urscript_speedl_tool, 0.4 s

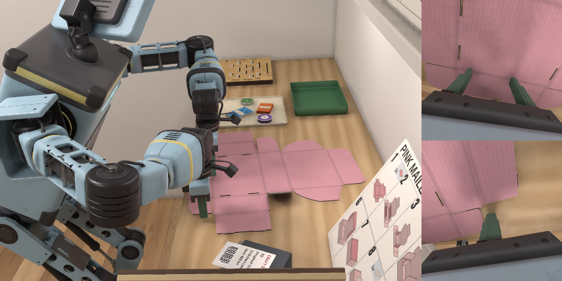R -81 740 962, 0 100 -1, 2 -1 -100, 0. L -58 738 1195, 1 100 1, 2 1 -100, 82. Base. Camera 764, -4 48 88, 100 8 0

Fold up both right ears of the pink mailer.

speedl(in_tool([0.000, 0.000, 0.000, 0.00, 0.00, 0.00]), a=5) # right
rq_move(255) # right
speedl(in_tool([-0.045, -0.015, 0.044, -0.01, 0.01, -0.02]), a=5) # left
rq_move(58) # left
set_base([0.000, 0.000, 0.000])
